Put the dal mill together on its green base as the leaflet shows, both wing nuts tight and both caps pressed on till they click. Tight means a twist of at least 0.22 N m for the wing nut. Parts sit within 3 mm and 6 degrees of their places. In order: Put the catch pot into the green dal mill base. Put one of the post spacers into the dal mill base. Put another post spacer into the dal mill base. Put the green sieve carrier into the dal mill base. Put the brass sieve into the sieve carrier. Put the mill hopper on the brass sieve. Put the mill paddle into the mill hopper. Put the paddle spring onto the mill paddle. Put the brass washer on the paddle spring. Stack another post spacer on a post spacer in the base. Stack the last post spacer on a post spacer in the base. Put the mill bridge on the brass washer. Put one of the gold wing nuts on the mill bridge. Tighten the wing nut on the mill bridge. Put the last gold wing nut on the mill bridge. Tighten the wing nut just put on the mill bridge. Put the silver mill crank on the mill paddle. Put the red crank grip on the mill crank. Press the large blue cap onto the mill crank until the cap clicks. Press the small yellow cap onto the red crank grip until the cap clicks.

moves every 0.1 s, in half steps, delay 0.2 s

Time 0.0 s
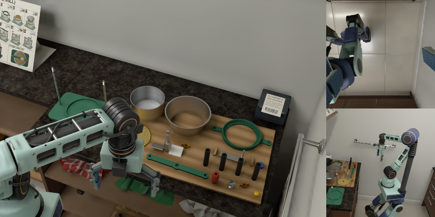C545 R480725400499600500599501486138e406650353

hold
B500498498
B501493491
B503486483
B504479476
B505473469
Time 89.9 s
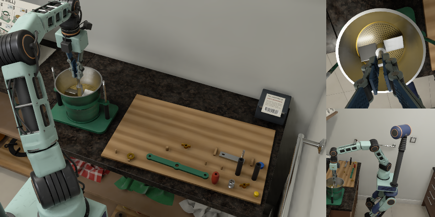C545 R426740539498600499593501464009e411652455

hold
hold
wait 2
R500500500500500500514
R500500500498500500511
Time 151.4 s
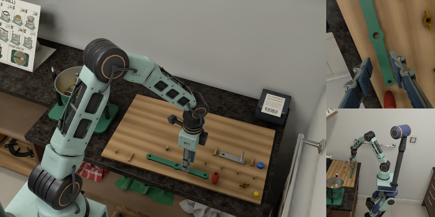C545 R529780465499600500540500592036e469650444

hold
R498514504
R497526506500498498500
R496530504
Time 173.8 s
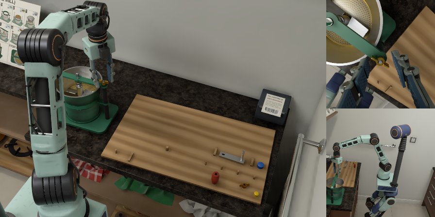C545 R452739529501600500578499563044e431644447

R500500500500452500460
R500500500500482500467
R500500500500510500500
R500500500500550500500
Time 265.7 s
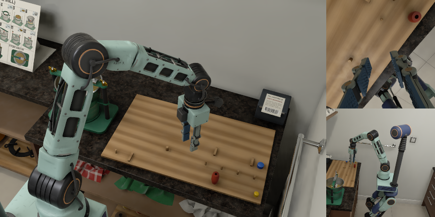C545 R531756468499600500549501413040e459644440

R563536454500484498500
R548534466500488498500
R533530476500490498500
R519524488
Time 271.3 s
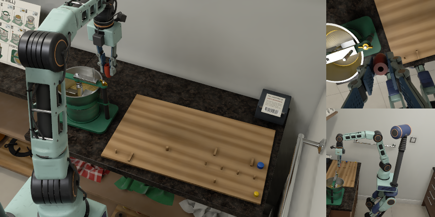C545 R456719523499600501592502460024e434639438

R469496524500496502500
R481504512
R493502505
R498500502
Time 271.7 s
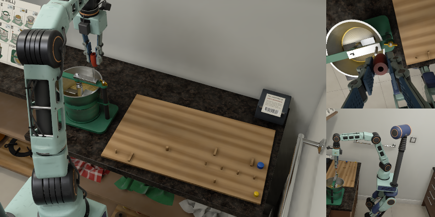C545 R445716531498600501594502465024e431642444

hold
hold
hold
R500504500
R498510500
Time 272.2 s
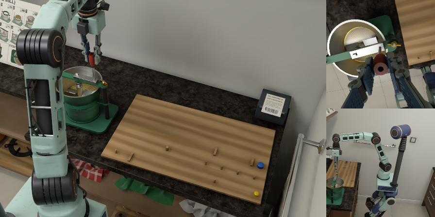C545 R444716532498600501594503465024e431642444

R498512500
R498510500
R498510500
R498510500
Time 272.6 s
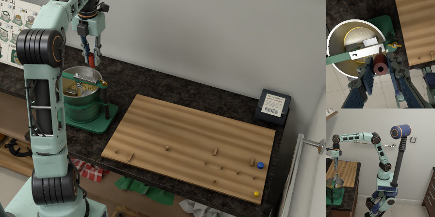C545 R443718532498600501594503465024e431642445

R500512500
R500510500
R500506500
hold
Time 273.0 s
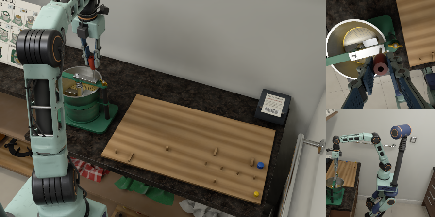C545 R443720532498600501594503465024e431642445

hold
R500516500
R498534500
R498544502
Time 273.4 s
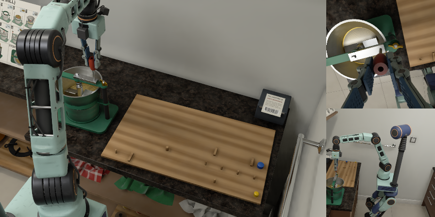C545 R443721532498600501594503465024e431642445

R498544500
R498538500
R498530500
R500520500
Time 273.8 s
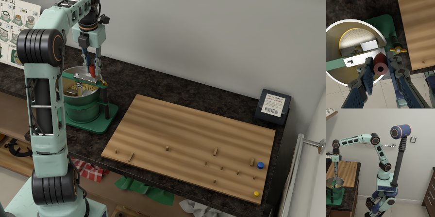C545 R443730532498600501593503465024e431643446

R500512500
R500506500
hold
hold
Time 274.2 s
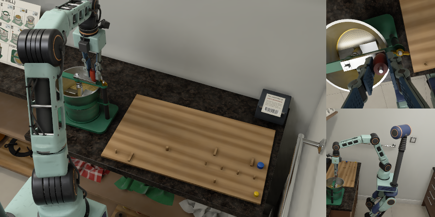C545 R443734532498600501593503465024e431644447

R500502500500498500514
hold
hold
hold
hold
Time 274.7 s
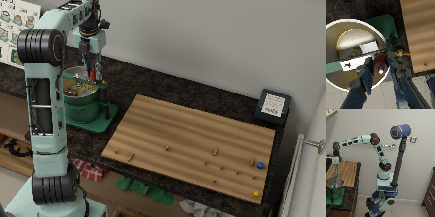C545 R443735532498600501594503465031e431643447

hold
R500488500
R500466500
R504440498500504500500
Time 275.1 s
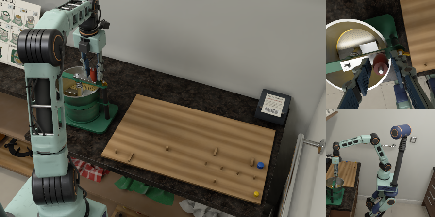C545 R443734532498600501594503465038e431644447

R511420495500508500500
R533432490500512500497
R562474481498516500500
R582514474498518500500
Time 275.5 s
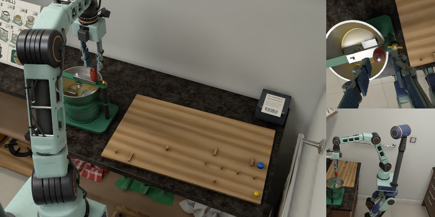C545 R445720531498600502592503462039e431642444

R589536469498516500500
R583548470500516498500
R576560475500516498500
R556568481500516500500
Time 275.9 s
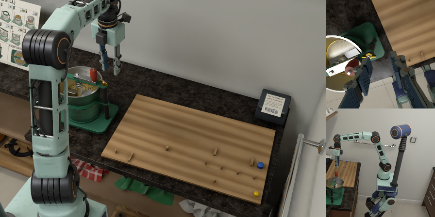C545 R462724526498600501587502450036e435641443

R535576488500514500500
R513566494500510498500e496510519
R504548498
R498524500
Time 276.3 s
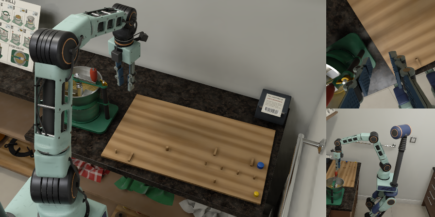C545 R473739522498600501581502441036e439642445

R500508500
hold
hold
B500498500
B499492500
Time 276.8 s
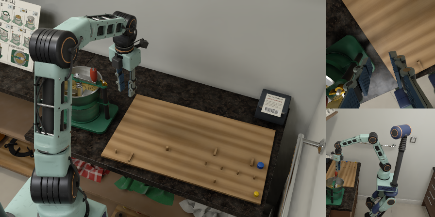C545 R473744522499600501580502440035e438644447

R500500500 B497484500
B496476500
B495472500
B495470500
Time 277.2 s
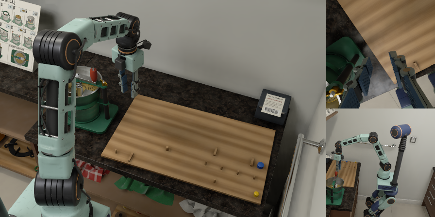C545 R477744520499600501580501440036e441644445

B495472500
B496477500
B497484500
B499492500
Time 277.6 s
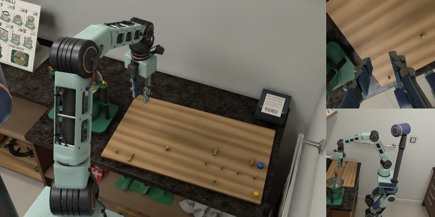C545 R488744513499600501580502440036e452644438

hold
hold
hold
hold
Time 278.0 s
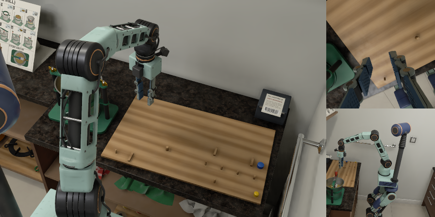C545 R490744511499600501580502440036e456644436

hold
R521506491500506500500
R544512483500512500500
R571520473500518500500
R587526466500524500500
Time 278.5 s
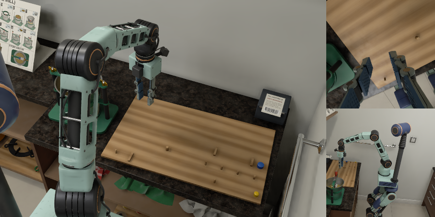C545 R492744510499600501579501439036e456644436

R596528462500528500500
R598526462500528500500
R600528462500526498500
R600528460500526498500
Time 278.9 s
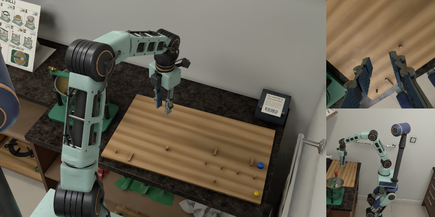C545 R510750504499600501567502426036e462645438

R598528462500526500500
R598526462500528498500
R598528462500528498500
R596528462500526498500
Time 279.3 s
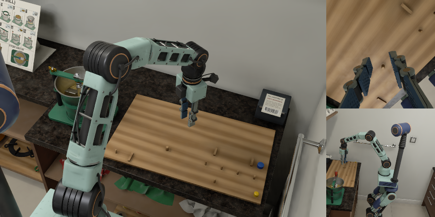C545 R531756496499600501551502414036e472650442

R598528462500526498500
R598528462500528498500
R596528462500528498500e558546513
R596530462500526500500e558552511
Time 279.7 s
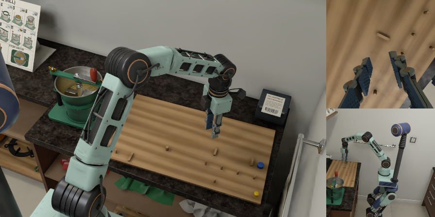C545 R553762487499600500532501405036e484658446

R596532462500526498500e565554502
R596532462500526498500e568556496
R591532465502526498500e566560492
R583532468502524498500
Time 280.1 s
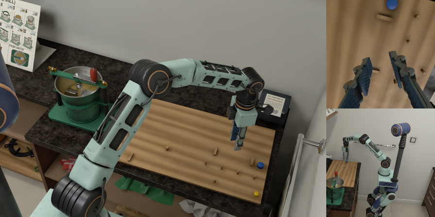C545 R575768479499600500512500401036e498669448

R569532474500520498500
R552526480500516498500
R531522488
R515516494502504498500
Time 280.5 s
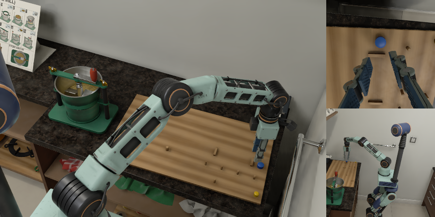C545 R593775472499600500494499400036e512683446

R506508499
R502502500
hold
hold
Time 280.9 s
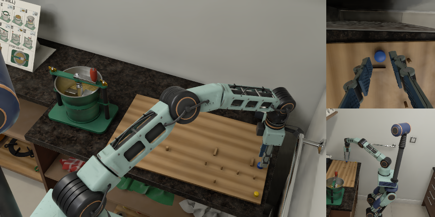C545 R597779471500600500489500401036e516688444

R498516502
R498530502
R498534502
R500528502
R500520500
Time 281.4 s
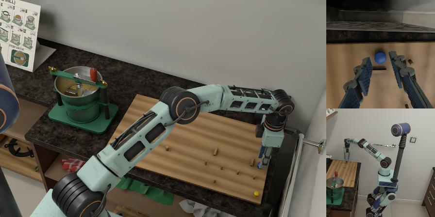C545 R597782471500600500489500401036e516689445

R500512500
hold
hold
R500500500500500500465
